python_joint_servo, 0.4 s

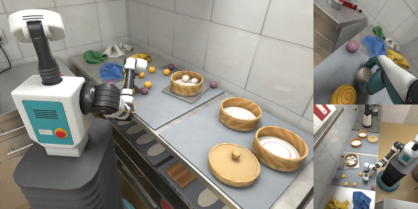R joints 40 0 91 28 -96 -32, 595 -147 35, 6 6 -100, 72 69 9, 43, tips 15 17 124, 24 76 125, 6 75 125, -10 40 65, -21 39 58. Torso joints 378. Base. Camera -636 -420 759, 81 6 -58, 8 -100 1
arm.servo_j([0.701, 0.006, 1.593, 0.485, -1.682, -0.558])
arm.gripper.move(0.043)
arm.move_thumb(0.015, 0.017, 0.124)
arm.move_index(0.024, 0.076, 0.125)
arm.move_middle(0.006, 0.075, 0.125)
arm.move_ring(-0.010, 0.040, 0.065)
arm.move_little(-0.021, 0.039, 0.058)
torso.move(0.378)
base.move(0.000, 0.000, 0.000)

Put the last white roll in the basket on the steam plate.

arm.servo_j([0.735, 0.017, 1.607, 0.498, -1.725, -0.535])
arm.gripper.move(0.027)
arm.move_thumb(0.016, 0.023, 0.124)
arm.move_index(0.023, 0.070, 0.124)
arm.move_middle(0.006, 0.071, 0.124)
arm.move_ring(-0.010, 0.040, 0.060)
arm.move_little(-0.021, 0.039, 0.055)
